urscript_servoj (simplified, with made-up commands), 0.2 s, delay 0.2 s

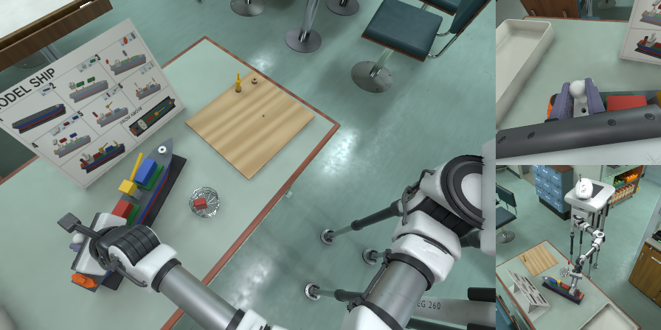R joints -73 100 97 85 112 36 -40, 913 330 1047, 79 16 -59, 20 -98 0, 22. Torso joints 673. Base. Camera 556 268 1625, 13 -40 -91, -92 -38 3
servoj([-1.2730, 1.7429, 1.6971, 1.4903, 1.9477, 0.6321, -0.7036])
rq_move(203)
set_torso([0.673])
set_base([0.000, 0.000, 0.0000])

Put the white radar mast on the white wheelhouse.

servoj([-1.2697, 1.7264, 1.7075, 1.4888, 1.9727, 0.6248, -0.7155])
rq_move(226)
set_base([0.000, 0.000, -0.0001])
